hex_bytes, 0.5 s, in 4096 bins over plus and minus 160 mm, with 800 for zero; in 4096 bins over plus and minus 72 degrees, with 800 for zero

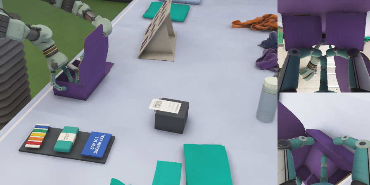R -264 793 1385, 50 85 -18, -79 53 31, 56, tips 0 -34 136, 30 18 136, -33 20 137. L -220 773 1567, -28 38 -88, 89 45 -8, 13, tips 0 15 133, 12 -7 132, -13 -7 132. Base. Camera 1656, 1 51 86, 100 -3 0

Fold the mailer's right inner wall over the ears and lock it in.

8067FD7FF802809800A1A80080080080080080081D7DF7F38007FF800800800800DED80080080080680F7FE800800800800800800
